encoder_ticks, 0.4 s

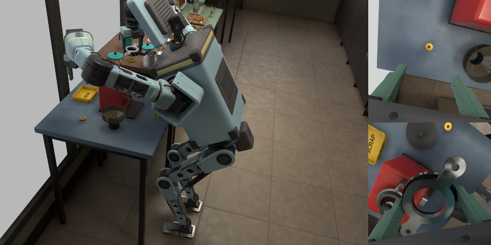R joints 157 32 -90 112 -57 95 127, 394 -101 1068, 1 1 -100, -71 -70 -1, 79. L joints 151 29 -109 86 115 -88 143, 556 161 997, 0 0 -100, -100 1 0, 72. Torso joints 329. Base. Camera -181 1443 1837, 14 -79 -59, -97 -23 9
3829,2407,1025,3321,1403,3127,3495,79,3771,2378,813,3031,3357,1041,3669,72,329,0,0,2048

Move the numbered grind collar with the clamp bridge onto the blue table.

3802,2579,1007,3513,1369,3104,3503,69,3837,2287,863,3061,3437,1015,3796,72,330,0,0,2048
